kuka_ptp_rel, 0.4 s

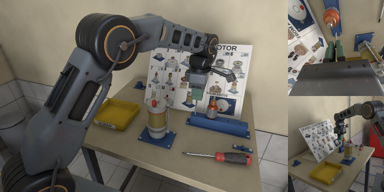R joints 30 34 75 0 71 -115, 522 -268 130, 0 0 -100, -100 8 0, 8. Torso joints 408. Base. Camera -63 -289 471, 80 32 -51, 34 -94 -6

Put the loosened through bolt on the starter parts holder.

PTP_REL {A1 0.05, A2 0.24, A3 -0.25, A4 0.14, A5 0.33, A6 -0.09}
GRIP(22.7)
